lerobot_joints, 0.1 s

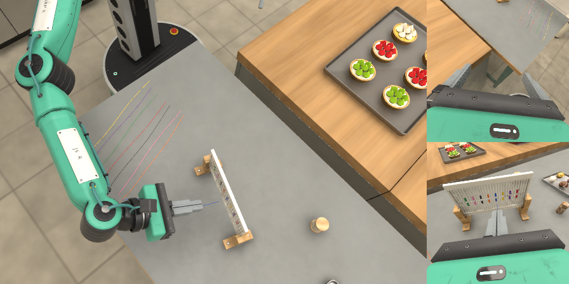R joints 79 50 -68 37 -41 76 -87, 793 -501 111, 48 77 -41, 87 -49 10, 1. L joints 59 36 -48 139 -117 80 31, 451 26 135, 39 -65 -65, -84 -55 4, 110. Torso joints 524. Camera 883 -610 828, -22 32 -92, 72 70 7
{"right_j1.pos": 79.0, "right_j2.pos": 50.4, "right_j3.pos": -67.9, "right_j4.pos": 37.0, "right_j5.pos": -40.7, "right_j6.pos": 75.5, "right_j7.pos": -87.3, "right_grip.pos": 1, "left_j1.pos": 58.7, "left_j2.pos": 36.0, "left_j3.pos": -48.0, "left_j4.pos": 138.6, "left_j5.pos": -116.9, "left_j6.pos": 80.0, "left_j7.pos": 31.3, "left_grip.pos": 100, "t1.pos": 523.6}

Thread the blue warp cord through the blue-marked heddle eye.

{"right_j1.pos": 79.1, "right_j2.pos": 50.3, "right_j3.pos": -67.9, "right_j4.pos": 37.1, "right_j5.pos": -40.8, "right_j6.pos": 75.3, "right_j7.pos": -87.1, "right_grip.pos": 4, "left_j1.pos": 58.6, "left_j2.pos": 36.0, "left_j3.pos": -48.0, "left_j4.pos": 138.6, "left_j5.pos": -116.9, "left_j6.pos": 80.0, "left_j7.pos": 31.3, "left_grip.pos": 100, "t1.pos": 523.6}
